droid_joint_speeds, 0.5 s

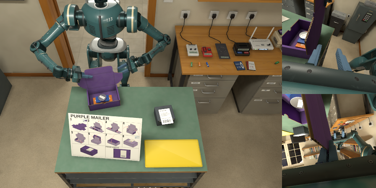R joints 57 45 -62 97 127 -65 109, 429 -54 1081, -22 88 -42, -97 -25 -1, 3. L joints -13 48 -2 132 97 -57 -53, 327 134 1031, 23 -89 -40, -97 -25 0, 40. Torso joints 487. Base. Camera 1428 280 2269, -59 1 -81, -2 100 2

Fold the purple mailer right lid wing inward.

[-0.02, -0.01, 0.00, -0.02, 0.00, 0.00, -0.03, 1.00, 0.09, 0.00, -0.03, -0.08, 0.04, -0.04, -0.02, 0.64, 0.000, 0.000, 0.000, 0.000]
